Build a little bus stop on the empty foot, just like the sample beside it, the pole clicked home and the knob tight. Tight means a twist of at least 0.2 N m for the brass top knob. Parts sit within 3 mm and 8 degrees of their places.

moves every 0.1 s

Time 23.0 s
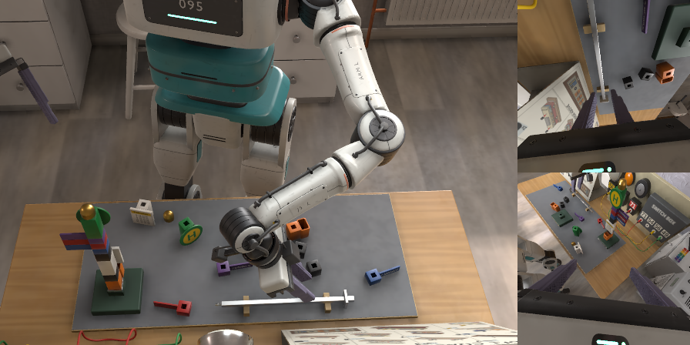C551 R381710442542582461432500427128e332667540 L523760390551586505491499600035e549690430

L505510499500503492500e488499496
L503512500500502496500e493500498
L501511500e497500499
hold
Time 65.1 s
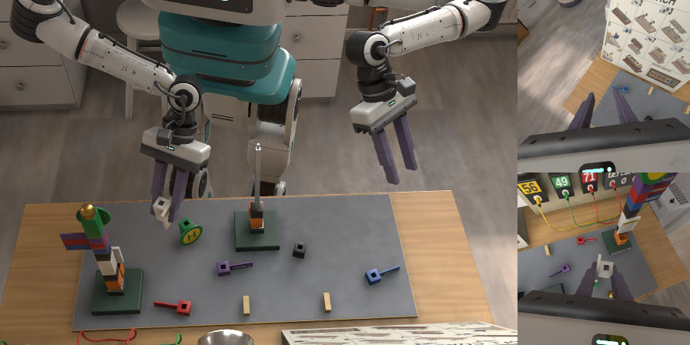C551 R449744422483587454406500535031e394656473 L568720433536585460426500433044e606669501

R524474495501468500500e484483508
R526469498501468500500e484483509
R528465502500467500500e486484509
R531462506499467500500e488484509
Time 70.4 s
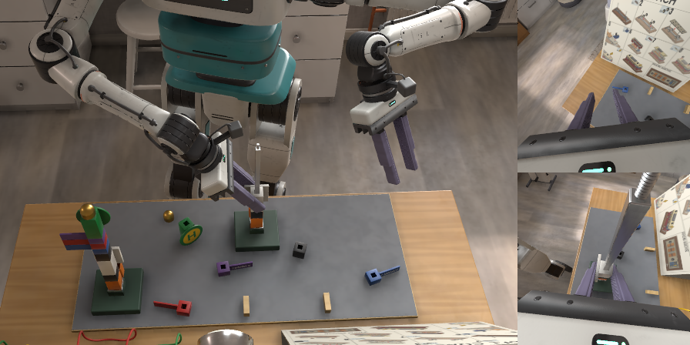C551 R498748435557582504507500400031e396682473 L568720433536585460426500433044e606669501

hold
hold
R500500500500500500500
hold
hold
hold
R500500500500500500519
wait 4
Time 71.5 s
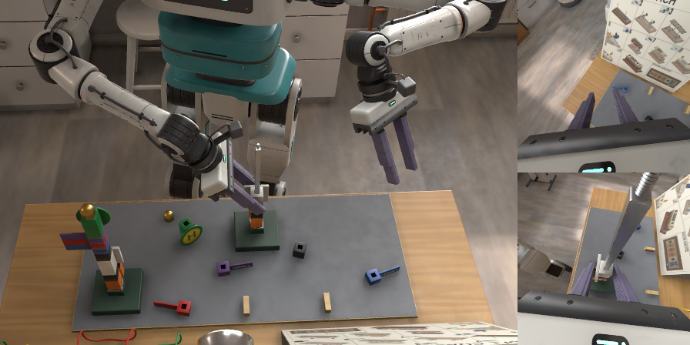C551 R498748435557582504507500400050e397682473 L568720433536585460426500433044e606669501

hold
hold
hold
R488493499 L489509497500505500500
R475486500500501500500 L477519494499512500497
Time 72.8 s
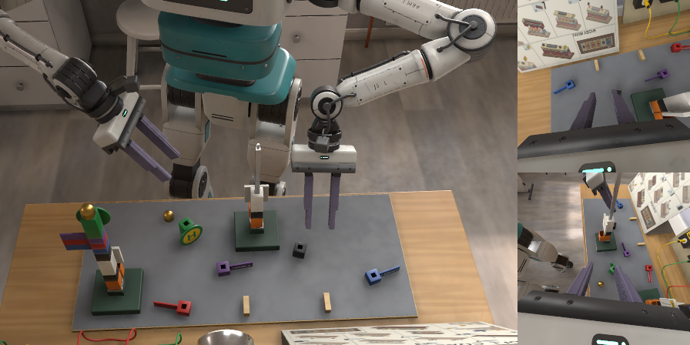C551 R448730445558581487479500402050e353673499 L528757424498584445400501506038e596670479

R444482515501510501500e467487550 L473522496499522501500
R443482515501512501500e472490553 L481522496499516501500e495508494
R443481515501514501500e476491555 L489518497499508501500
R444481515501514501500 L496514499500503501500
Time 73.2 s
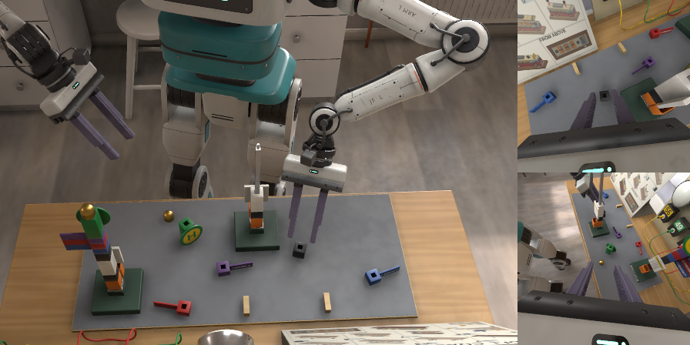C551 R426723450554581478463500407050e340668522 L520765423487583446403500525038e594673475

R443481515501514501500 L500507499
R444483515501515500500 L501502500500500500500
R446483514501514500500
R450484513501513500500 L500500500
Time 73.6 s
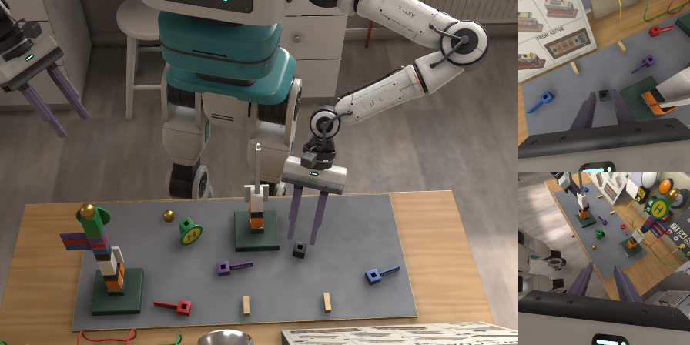C551 R399714458547581466442500419050e336667546 L520766423486583446403500525038e594674475

R458487511500511501500
R467490509500509501500
R477493506501506500500
R485496503501504500500
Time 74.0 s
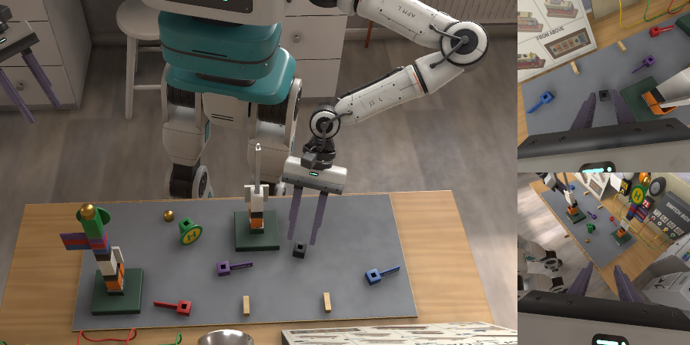C551 R386710461543582461432500426050e336667558 L520767423486583446403500525038e593674475

R493498501
hold
hold
hold
L499511496
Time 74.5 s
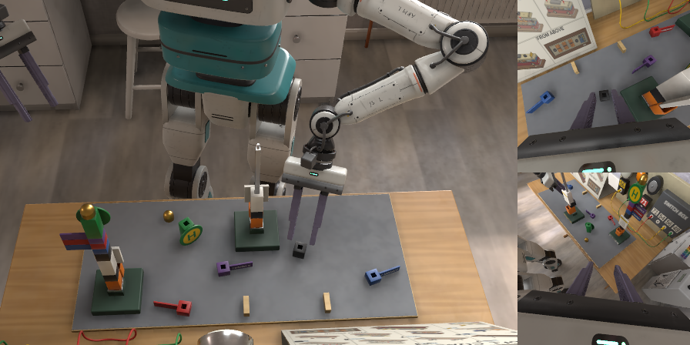C551 R385710461542582461432500427050e337667559 L520767423486583446403500525038e593674475

L498521492
L498521493
L498514495500500500478
L499508497
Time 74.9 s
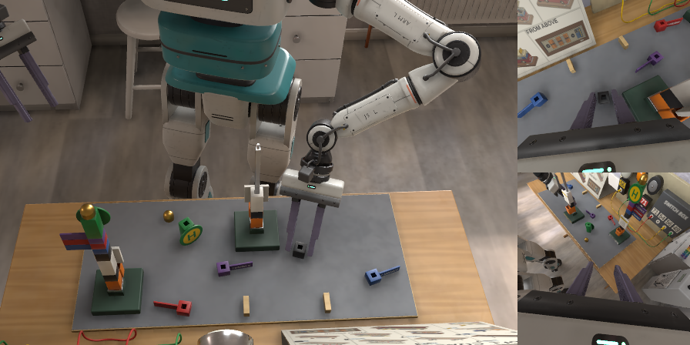C551 R385710461542582461432500427050e336667559 L520774420486583446403500525038e590677471

hold
L500501500
hold
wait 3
L500488500
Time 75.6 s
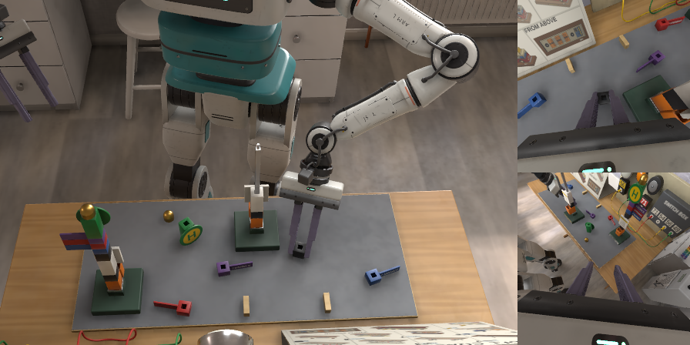C551 R385710461542582461432500427050e336667559 L520775420486583446403500525026e590677471

L501473500
L503457500500498500500e511482512
L505447501500496500500e513479515
L506441501500494500500e513481516
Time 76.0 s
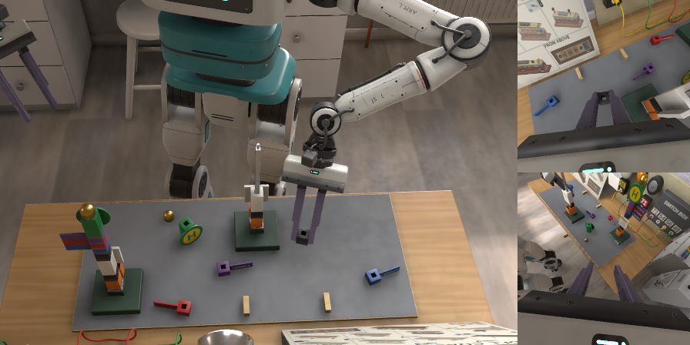C551 R385710461542582461432500427050e336667559 L521758420487583445403500522026e595670476

L506440501500493500500e510483517
L504439502500492500500
L498439504500491500500
L489441507500491499500
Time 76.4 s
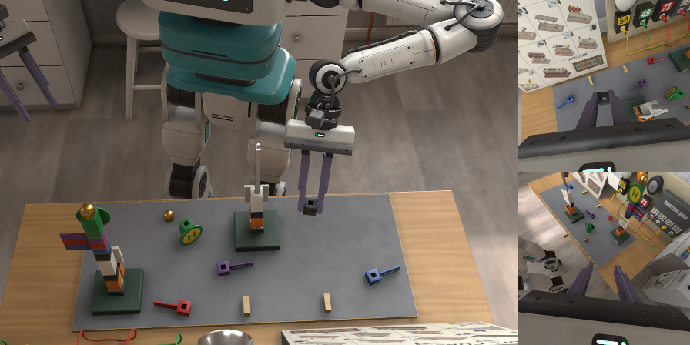C551 R385710461542582461432500427050e336667559 L522731421493583444401499511026e597664481

L481444509500492499500
L473447511500493500500e472467471
L469450513500494500500e466462471
L468455514500495500500e463464474
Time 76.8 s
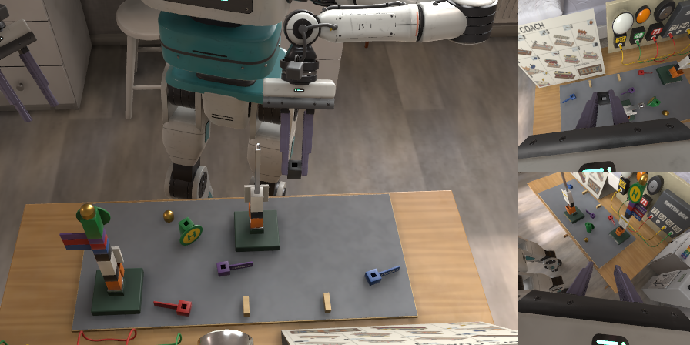C551 R385710461542582461432500427050e336667559 L513711425499583444400500501026e587650469

L468460513500496500500e463466479
L472468511500497500500
L477477510500497500500
L482489507
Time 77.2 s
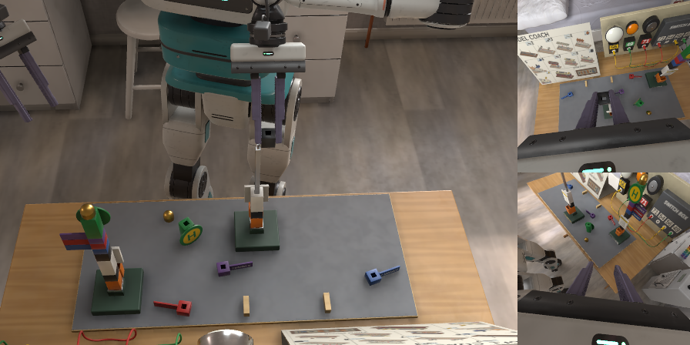C551 R385710461542582461432500427050e336667559 L499694431503583444400500495026e572638462

L487500505500499501500
L493508503
L498511501
L500508500
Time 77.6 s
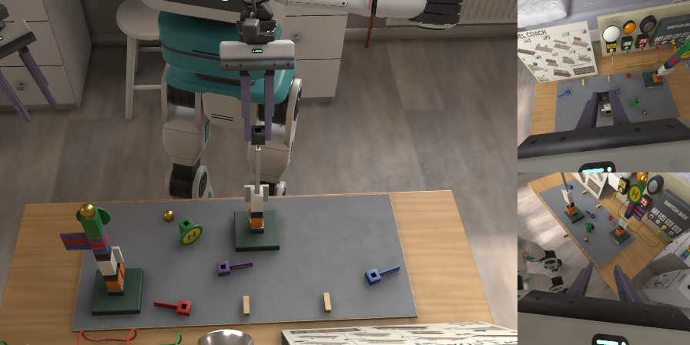C551 R385710461542582461432500427050e336667559 L496696433503583444400500494026e568637459

hold
hold
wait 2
L500501499
L500502499
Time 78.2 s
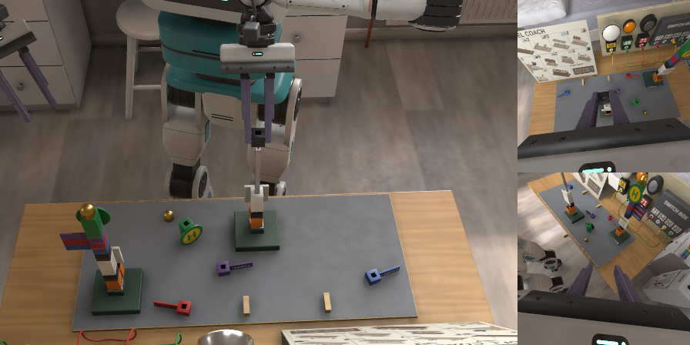C551 R385710461542582461432500427050e336667559 L496697433503583444400500494026e568637459

L500504499500499499500
L500505500
L500505500
L500505500
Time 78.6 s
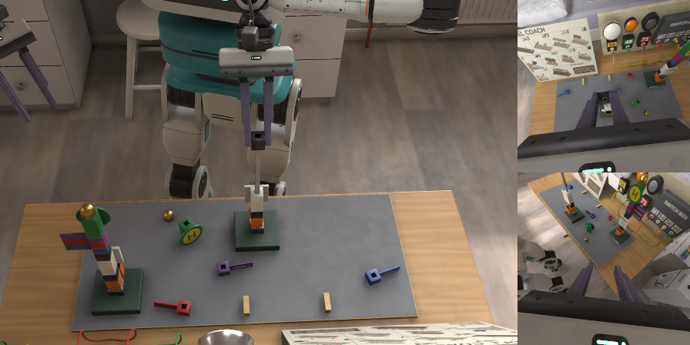C551 R385710461542582461432500427050e336667559 L496699432504583444400501493026e567638458

L500505500
L500505500
L500505500
L500506500
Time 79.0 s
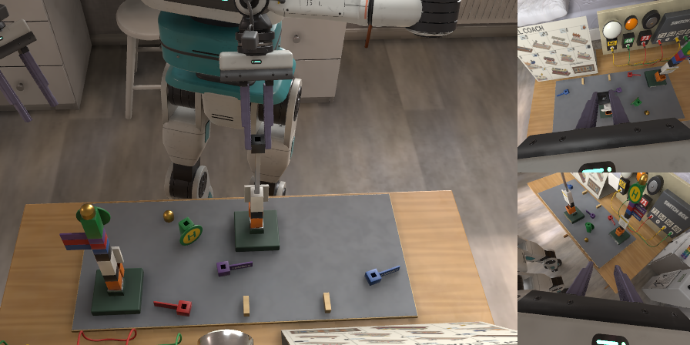C551 R385710461542582461432500427050e336667559 L496701432504583444400500493026e567639458

L500506500
L500504500
hold
hold
hold
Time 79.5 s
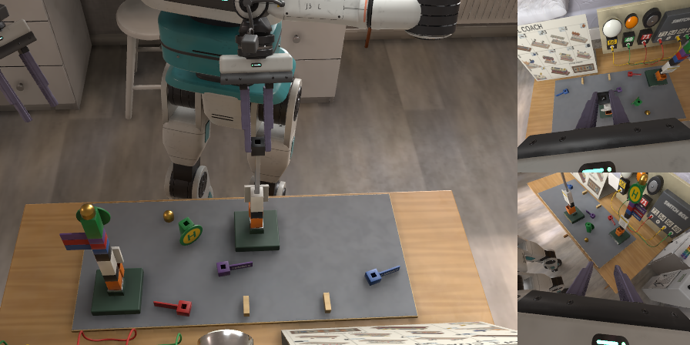C551 R385710461542582461432500427050e336667559 L496703432504583444400501493026e567640457

L500512500
L500527500e498508495
L500541500
L500548500500501501500
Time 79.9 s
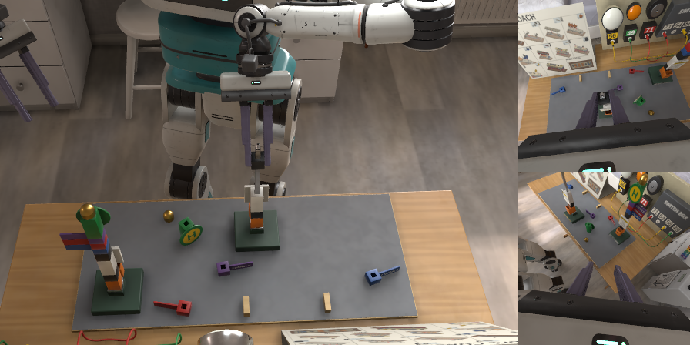C551 R385710461542582461432500427050e336667559 L496716432504583444400501493026e565644455

L500550500
L500546501
L500536501e493518493
L500524500
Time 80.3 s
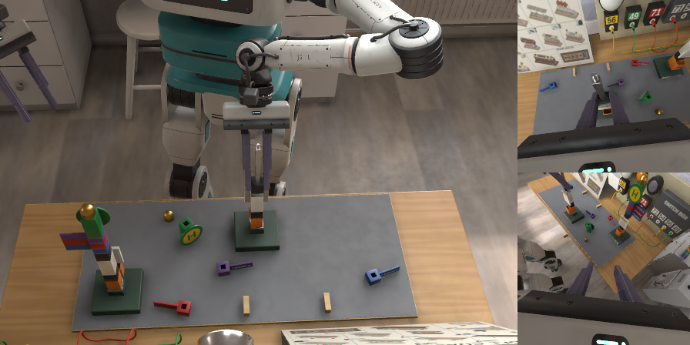C551 R385710461542582461432500427050e336667559 L496734432504583444400500494026e563655451

L500512500
hold
hold
hold
L500500500
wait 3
L500500500500500500519
hold
hold
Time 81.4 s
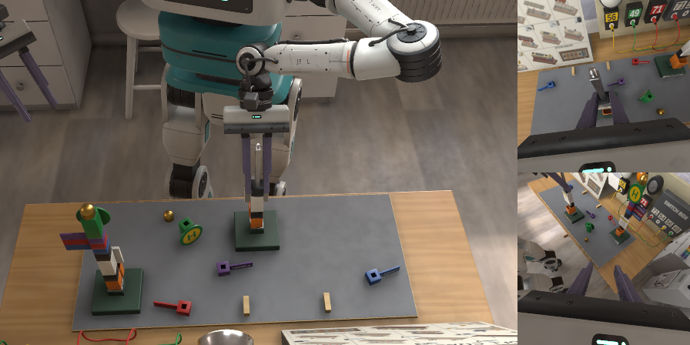C551 R385710461542582461432500427050e336667559 L496736432503583444400500494026e562656450

hold
hold
hold
hold
hold
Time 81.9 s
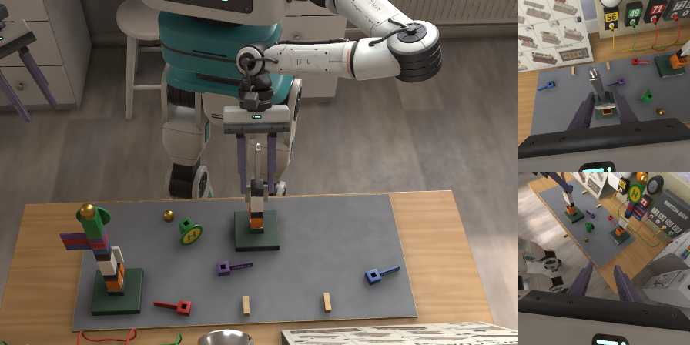C551 R385710461542582461432500427050e336667559 L496736432503583444400500494045e562656450

L500490502501499500500
L501481503502498500500
L503479496505493500500
L506482486508487501504
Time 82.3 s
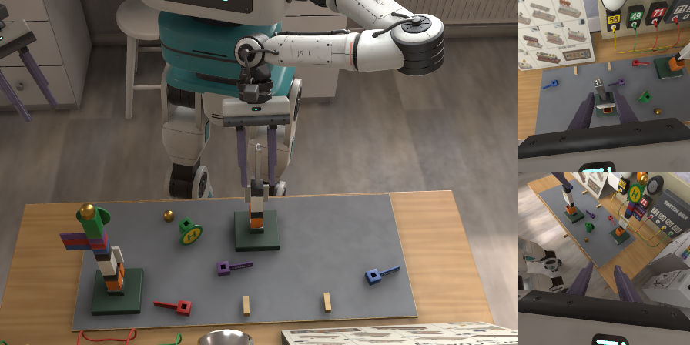C551 R385710461542582461432500427050e336667559 L496729432506585447401500489045e563653451

L509486474511481502500
L513490465513476503506
L518496460512473505500e501500501
L522502459509471505500e499503499
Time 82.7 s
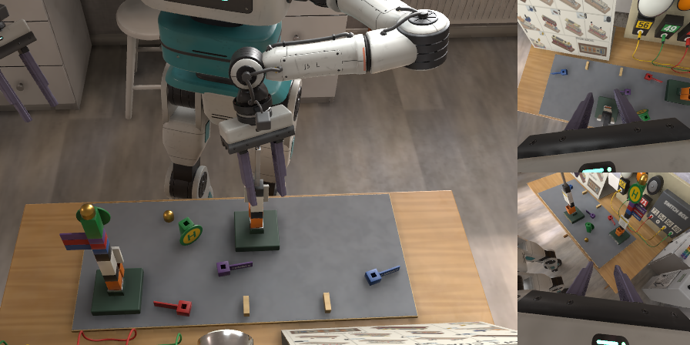C551 R385710461542582461432500427050e336667559 L502725418516593468410500456051e565652452

L531510461505470503500e501507499
L538518465501470501500
L545525471496472497500
L549529478494475493500
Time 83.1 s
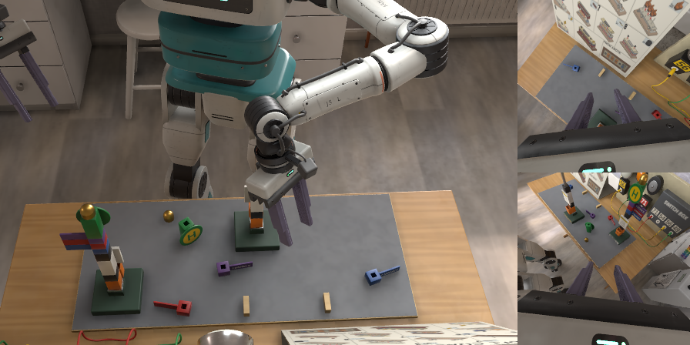C551 R385710461542582461432500427050e336667559 L518732403526595481438501421051e566656452

L551532484493476491500
L551533490494476489500e499513498
L549533496495474488500e494514496
L545531500496472489500e490518494
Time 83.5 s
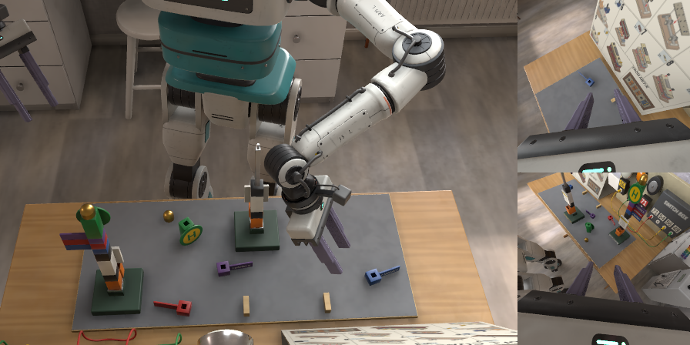C551 R385710461542582461432500427050e336667559 L540746399547588487473501404051e565663451

L539527505498471491500e488519493
L531523509499471493500e487518494
L523520511500473495500
L517518511500477497500
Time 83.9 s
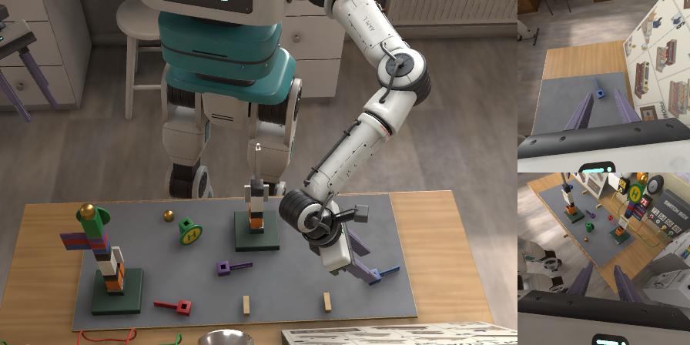C551 R385710461542582461432500427050e336667559 L554757402557581510516500401051e560671448

L512518509500482498500
L509520507500487499500
L505517504500493500500
L501513501
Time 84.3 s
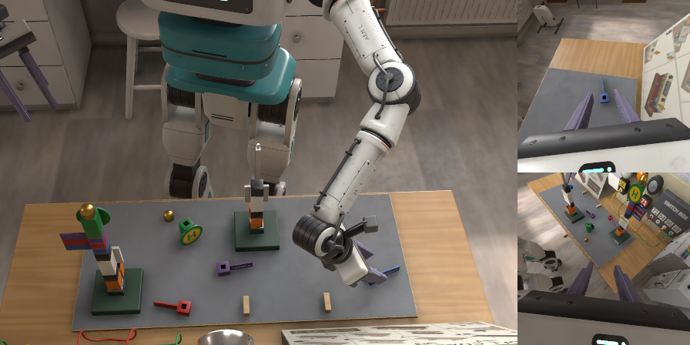C551 R385710461542582461432500427050e336667559 L559765406555580522537500407051e557677448

L500507500
hold
hold
hold
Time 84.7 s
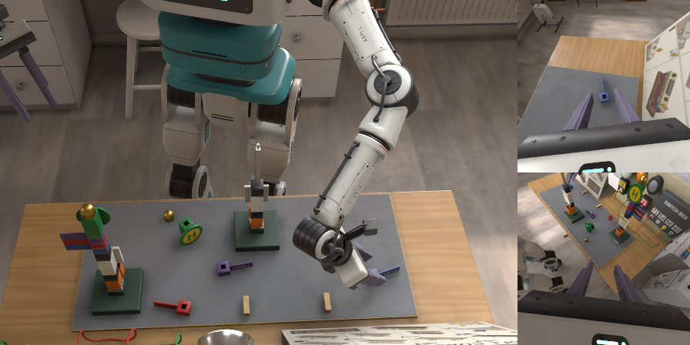C551 R385710461542582461432500427050e336667559 L559767406555580522537500407051e557679448

L503510501
L507520503500501500500
L507521503
L506514502499501500466
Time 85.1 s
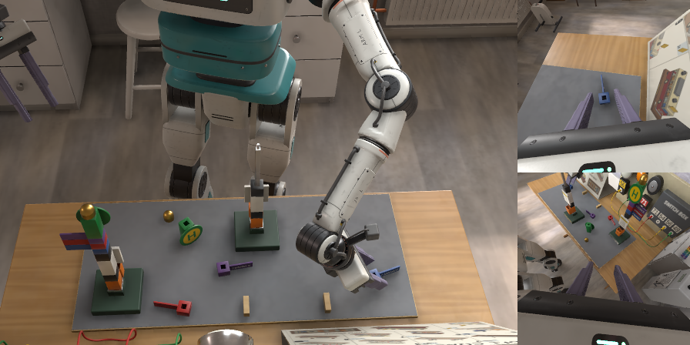C551 R385710461542582461432500427050e336667559 L561773407555580522536500407051e557682448

L502508501
L501504500500500500500
hold
hold
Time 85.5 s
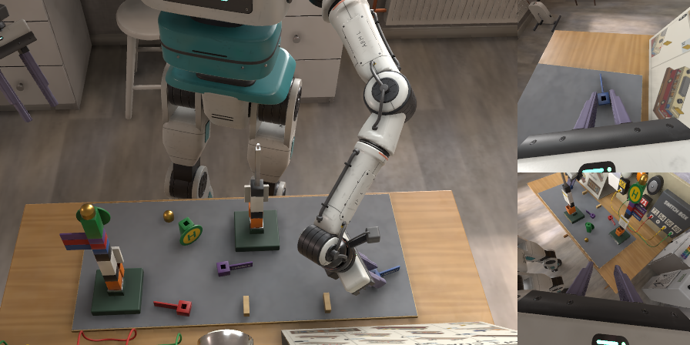C551 R385710461542582461432500427050e336667559 L562775407555580521536500407026e557683449

hold
hold
hold
L500489500500501500500e503488499
L499478499500504500500e510483501
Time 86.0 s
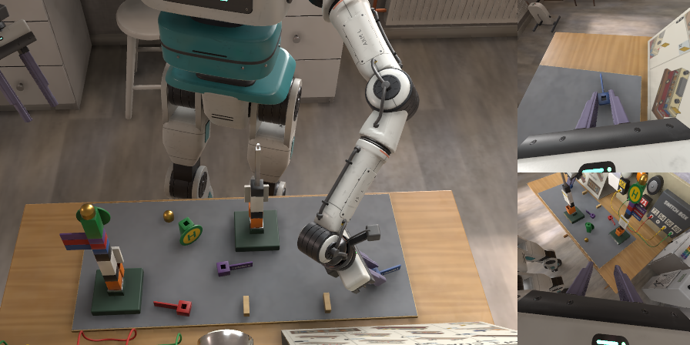C551 R385710461542582461432500427050e336667559 L561772407556581520534500406026e557681448

L498476498500511501500e515480503
L498481497500518501500e519482506
L497485495500525501500e521483508
L496488494500530501500e521484509
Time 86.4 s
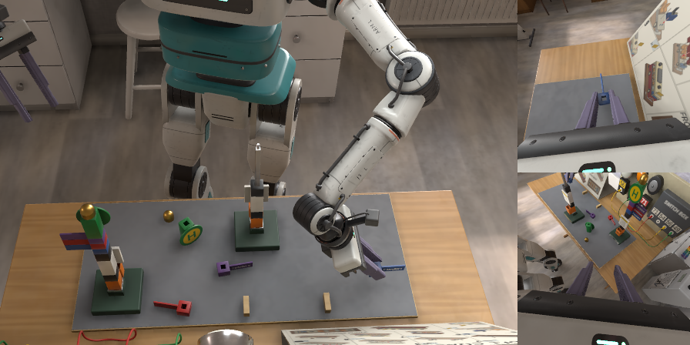C551 R385710461542582461432500427050e336667559 L560764405558582501503499400026e565673451

L494489493500532502500
L492491494501532502500
L491491495501532502500
L489489496501533502500
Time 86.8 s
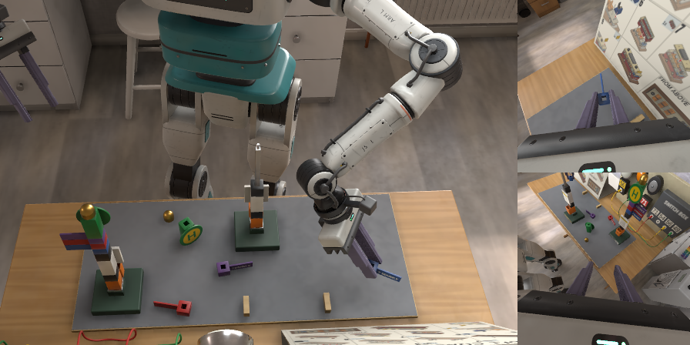C551 R385710461542582461432500427050e337666559 L557760402549583475455500411026e575668457

L487488498501533502500e524488519
L484487499501532501500e524493520
L481483501502532501500e526500524
L479480503502532501500e525498525
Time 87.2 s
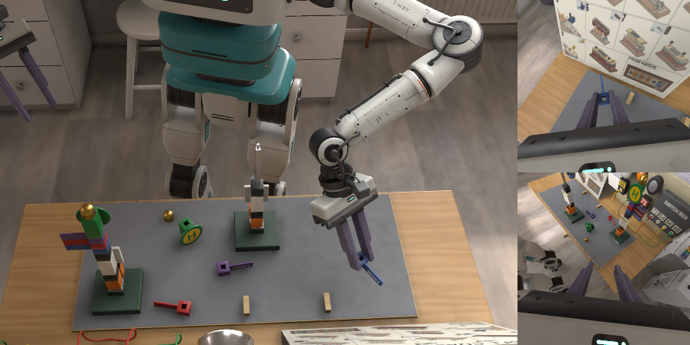C551 R385710461542582461432500427050e336667559 L549753402530585456418500443026e586665466

L475475506501533500500e520494523
L470471509501533500500e519491523
L467467512501533500500
L464462514500533500500
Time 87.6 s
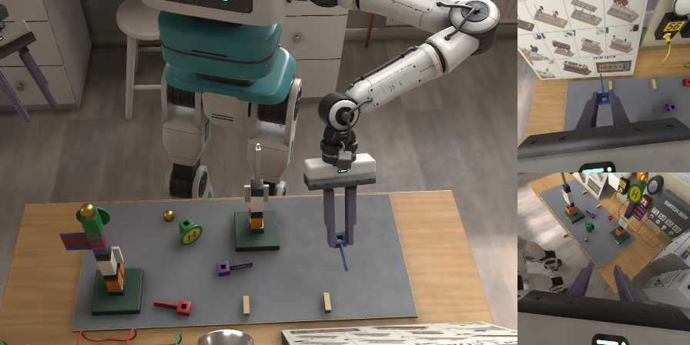C551 R385710461542582461432500427050e336667559 L535739407505585448400500490026e595662476

L463460516500533500500
L462459518500533500500
L463459519499533500500
L465460519499533501500
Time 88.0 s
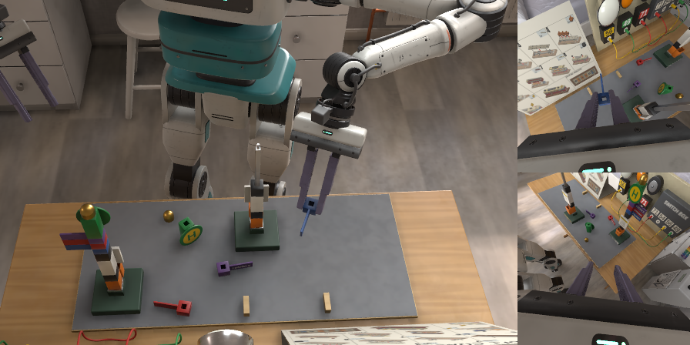C551 R385710461542582461432500427050e336667559 L519721415479585451408500539026e599661483

L468462520499533501500
L470464520498533501500
L471465520498533502500
L473466520499533502500e497491497
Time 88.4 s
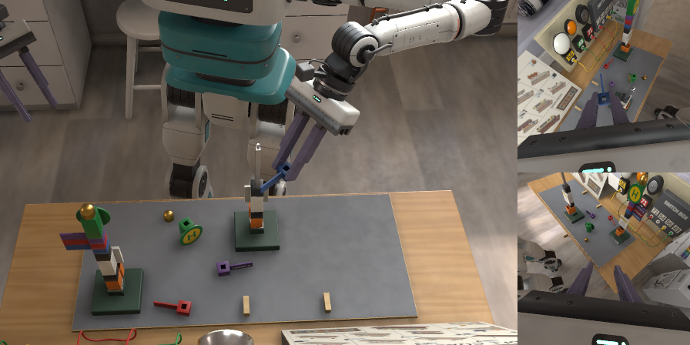C551 R385710461542582461432500427050e336667559 L506705423456583465438500578026e600659485

L475468520499533502500e495488494
L476472520499531502500
L480478518500527502500
L484485515500523502500
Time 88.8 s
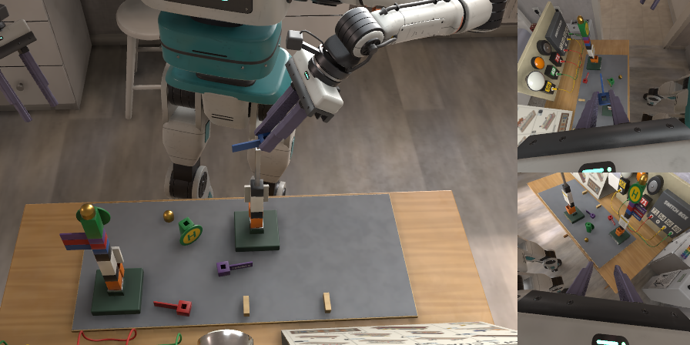C551 R385710461542582461432500427050e336667559 L497694431443581487477500597026e597654481

L488494511500517502500
L492502508500512502500
L496508505500507501500
L499511502
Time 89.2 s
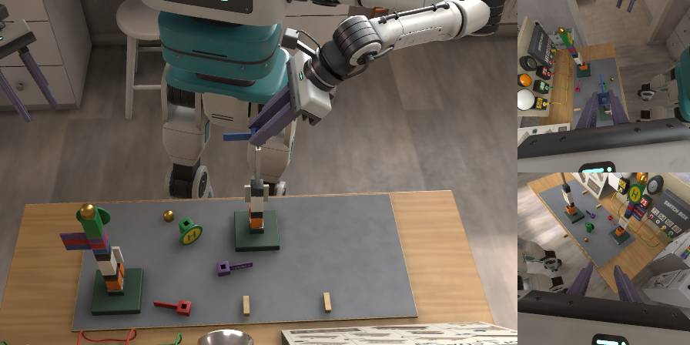C551 R385710461542582461432500427050e336667559 L493695434440580496493499600026e595654479

hold
L500503500
hold
hold
hold
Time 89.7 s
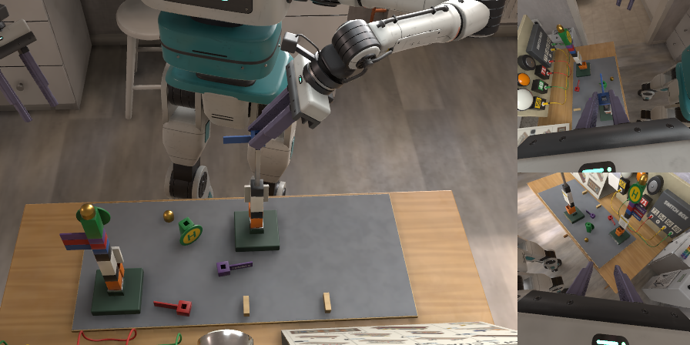C551 R385710461542582461432500427050e336667559 L493696434440580496493499600026e595655479

L500500500500501500500
L500501499
L501503499499501500500
L500505500
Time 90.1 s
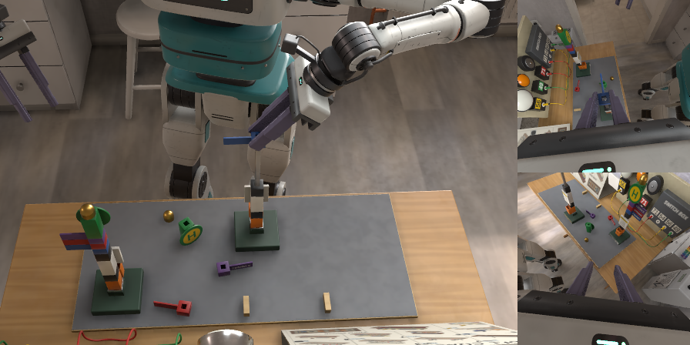C551 R385710461542582461432500427050e336667559 L494697434440580496494500600026e595655479

L500506500
L500506500
L500505500
L500505500
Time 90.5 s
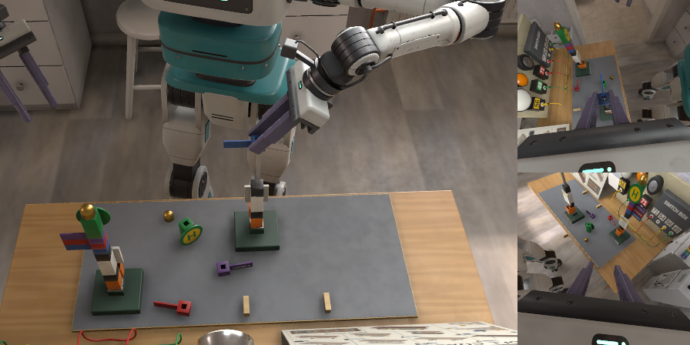C551 R385710461542582461432500427050e336667559 L493699434440580496494500600026e595656479

L500505500
L500505500
L500506500
L500505500
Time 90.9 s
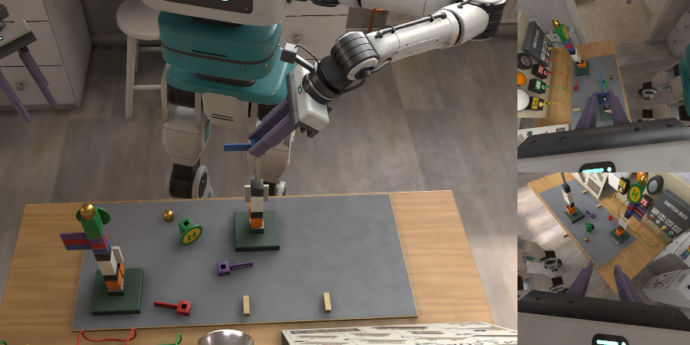C551 R385710461542582461432500427050e336667559 L493702434440580496494500600026e596657479

L500503500
hold
hold
hold
L500510500e500498501
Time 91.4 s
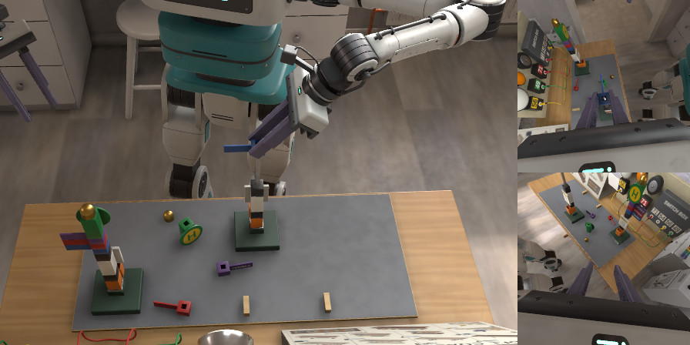C551 R385710461542582461432500427050e336667559 L493703434440580496494500600026e596657479

L500521500
L500532500
L501540500
L501542500
